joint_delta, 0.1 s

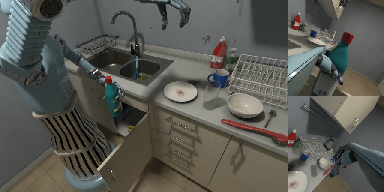R joints 140 52 -112 84 -98 71 -100, 658 -123 1281, 13 -5 -99, 92 -35 14, 53, tips 16 55 128, 25 124 128, 6 124 127, -11 125 122, -28 127 106. L joints 7 52 -47 134 15 -14 86, 329 -42 904, -27 -87 -42, -94 33 -9, 66, tips 16 -43 129, 24 -125 128, 5 -127 129, -11 -129 123, -27 -129 107. Torso joints 381. Camera 448 -744 1450, 8 77 -63, 98 -17 -8

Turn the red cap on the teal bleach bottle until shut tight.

R500500500500501500499501t500499500i500500500m500500501r500500500l500500500 L354463545501427527468485t501487501i500513499m500507499r500503500l501502501
